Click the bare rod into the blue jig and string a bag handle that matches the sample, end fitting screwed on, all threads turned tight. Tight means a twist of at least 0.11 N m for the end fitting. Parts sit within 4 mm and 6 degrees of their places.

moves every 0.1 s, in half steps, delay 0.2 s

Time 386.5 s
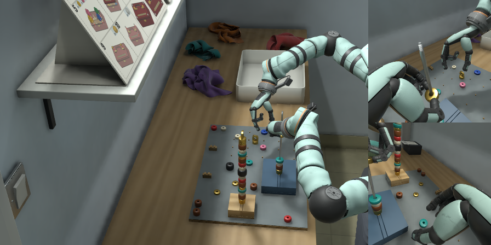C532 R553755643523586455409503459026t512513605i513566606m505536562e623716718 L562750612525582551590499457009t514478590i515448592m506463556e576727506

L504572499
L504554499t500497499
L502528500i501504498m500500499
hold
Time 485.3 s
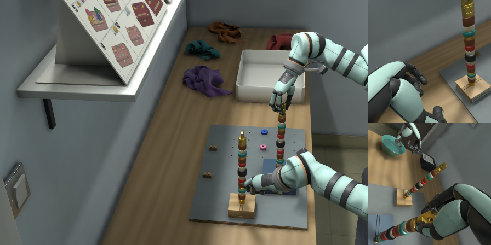C532 R562719611499600500421500439014t513524605i518550606m503551605e601704690 L540743541508591542598500482029t513489591i513432591m505463562e618711472

R500502502498526500500
R500500502500548500500
R500500502500558500500
R501500504500560500500
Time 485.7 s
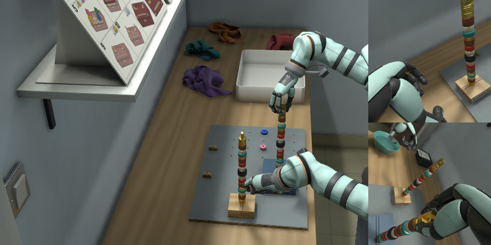C532 R562720611499600500414499449014t514524605i518549605m503551605e601703691 L541743541508591542598500482029t513489591i513432591m505463562e618711472

R501500504500562500500
R501500504500562500500
R501500504500560500500
R501500504500556500500
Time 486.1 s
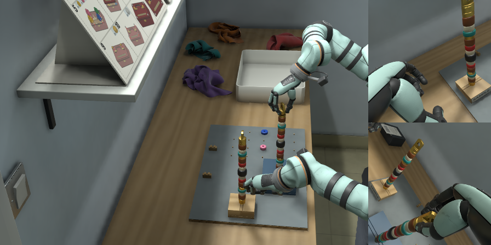C532 R562720611499600500400499492014t513524605i518549605m503551605e605691685 L540743541508591542598500482029t513489591i513432591m505463562e618711472

R501498504500536500500
hold
Rt500513496
R503500504
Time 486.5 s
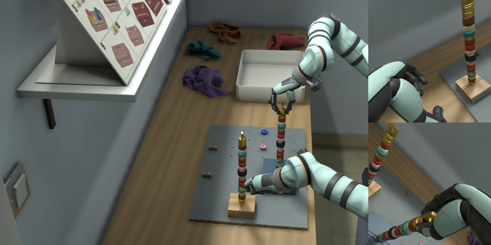C532 R562720611500600500403500525014t513524605i518549605m503551605e608681677 L540743541508591542598500482029t513489591i513432591m505463562e618711472

Rt500509497i500495498m500498499
R505496503500492500500t500503500i500498500m500499500
R505492503500480500500t500499500i500501500m500501500
R506494501500450500500t500499500i500501500m500501500
R506496501500422500500t500498500i500501500m500502500e474576554
